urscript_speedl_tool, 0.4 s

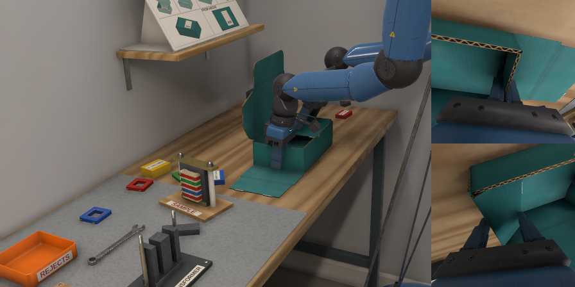R 233 532 1510, -45 89 6, -50 -20 -84, 62. L 133 576 1323, -13 99 8, -51 0 -86, 6. Base. Camera 595, -2 36 93, 100 7 0

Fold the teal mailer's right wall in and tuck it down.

speedl(in_tool([0.020, -0.051, 0.038, 0.40, -0.22, -0.21]), a=5) # right
rq_move(178) # right
speedl(in_tool([0.000, 0.000, 0.000, 0.00, 0.00, 0.00]), a=5) # left
rq_move(255) # left
set_base([0.000, 0.000, 0.000])
